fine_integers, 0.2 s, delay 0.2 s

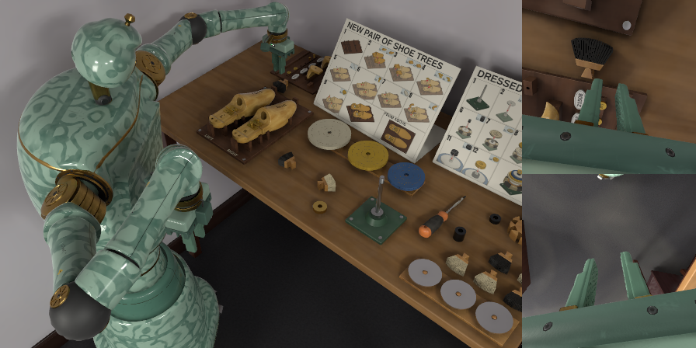R 323 -251 1118, 0 0 -100, 21 98 0, 30. L 389 685 910, 1 -1 -100, -80 60 -1, 18. Base. Camera 599 -901 1982, -13 70 -71, 99 13 -6
32334,-25063,111823,-3382,-31224,37,2990,38902,68483,91048,-13981,28122,-194,1794,0,0,0

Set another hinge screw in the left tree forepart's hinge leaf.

32453,-24883,111823,-3380,-31211,73,2990,39023,68632,90836,-13993,28144,-215,1794,3544,4631,1
